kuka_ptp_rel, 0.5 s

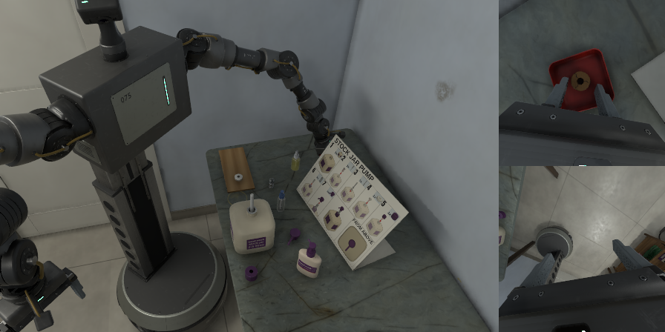R joints -11 119 10 119 -73 23 128, 365 -518 464, 0 0 -100, 0 -100 0, 110. L joints 57 56 -119 55 -15 -4 109, 489 664 30, 34 22 -92, 16 -97 -17, 50. Torso joints 882. Base. Camera 853 -550 1189, -39 59 -71, 83 56 0

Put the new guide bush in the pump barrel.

R: PTP_REL {A1 0.09, A2 -0.05, A3 -0.07, A4 -0.01, A5 -0.05, A6 -0.01, A7 -0.07}
L: PTP_REL {A1 9.97, A2 10.06, A3 1.59, A4 19.51, A5 -10.63, A6 -7.76, A7 -1.73}
L: GRIP(64.4)
